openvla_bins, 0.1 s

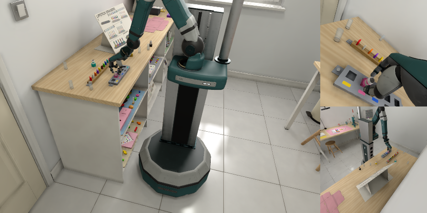R -274 -215 1342, -7 79 60, -93 -27 25, 16, tips 15 25 124, 15 69 126, 6 44 72. Base. Camera 1526, 6 -78 -62

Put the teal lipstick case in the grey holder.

128 126 127 128 128 128 43 128 128 128 128 128 128 128 128 129 128 128 128
